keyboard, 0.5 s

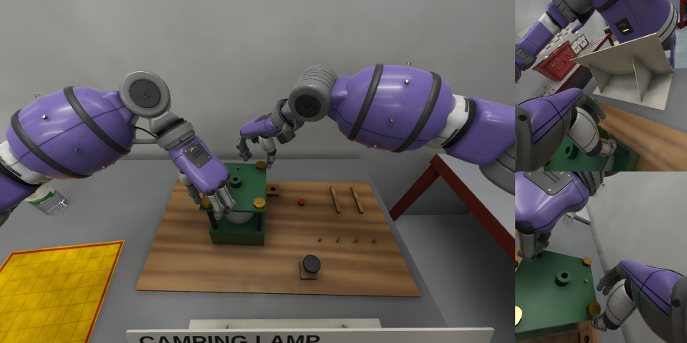R -2 350 367, 0 100 0, -82 0 57, 45, tips 10 16 124, 23 75 125, 6 76 126, -10 40 66. L -98 350 234, 0 100 0, -82 0 57, 43, tips 21 -18 124, 24 -76 125, 6 -75 125, -10 -40 66. Base. Head 0 47. Camera 1287, 0 73 68, 100 0 0

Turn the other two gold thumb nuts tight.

R> a23 x2 thumb 4 3 0 L> d24 thumb -5 -1 0
